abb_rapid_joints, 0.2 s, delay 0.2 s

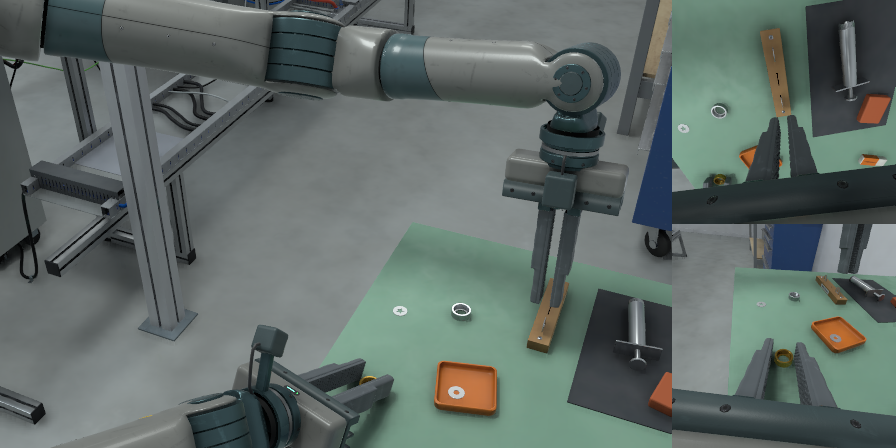R joints 71 -1 -106 71 -53 8 -54, 600 329 18, 9 90 -43, 99 -10 0, 30. L joints 66 45 -45 50 73 -94 -83, 733 519 76, 9 -23 -97, 98 17 5, 11. Torso joints 691. Camera 931 -216 691, -46 67 -58, 83 56 -1
T_ROB_R: MoveAbsJ [70.8,-0.6,-105.7,71.1,-52.7,8.3,-54.4], vmax, fine, tool0;
T_ROB_R: g_MoveTo 29.8;
T_ROB_L: MoveAbsJ [65.7,44.8,-44.7,50.4,72.5,-94.1,-82.7], vmax, fine, tool0;
T_ROB_L: g_MoveTo 11.2;
Set_torso [690.5];

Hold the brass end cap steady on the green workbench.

T_ROB_R: MoveAbsJ [72.1,-0.6,-106.5,72.0,-52.3,7.8,-53.2], vmax, fine, tool0;
T_ROB_R: g_MoveTo 18.7;
